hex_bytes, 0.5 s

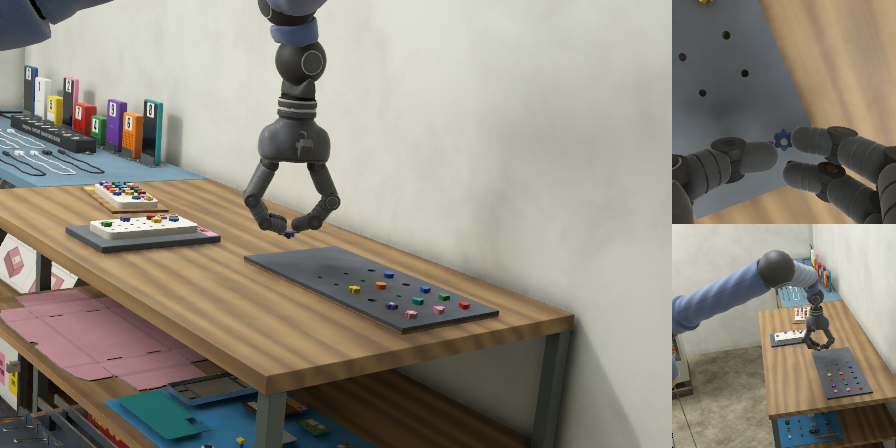R -43 362 1517, 0 100 0, -98 1 -19, 6, tips 0 -16 159, 15 15 161, -15 10 159. Base. Camera 429, 2 22 97, 100 -9 0

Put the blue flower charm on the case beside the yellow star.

4CBB7E8047F27FF8B3FB4800800800800800800800800800800800800
